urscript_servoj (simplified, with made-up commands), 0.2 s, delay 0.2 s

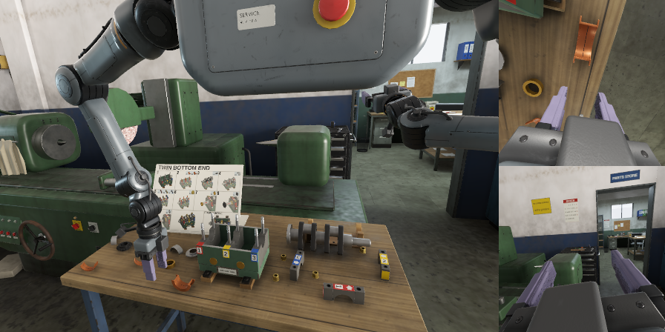R joints 2 45 -42 127 43 -15 15, 526 -207 1339, 97 14 21, 12 -99 11, 94. L joints 35 73 -120 101 -6 -25 13, 102 438 862, 0 0 -100, -100 -3 0, 48. Torso joints 679. Base. Camera -451 -60 1370, 91 30 -28, 30 -95 -5
right: servoj([0.0362, 0.7872, -0.7255, 2.2157, 0.7549, -0.2531, 0.2565])
right: rq_move(0)
left: servoj([0.6065, 1.2763, -2.1003, 1.7601, -0.1098, -0.4285, 0.2218])
left: rq_move(125)
set_torso([0.679])
set_base([0.000, 0.000, 0.0000])

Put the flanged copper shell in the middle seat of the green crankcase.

right: servoj([0.0360, 0.7871, -0.7256, 2.2147, 0.7549, -0.2521, 0.2571])
left: servoj([0.6200, 1.1722, -2.0825, 1.8626, -0.1755, -0.6223, 0.3138])
set_base([0.000, 0.000, 0.0002])
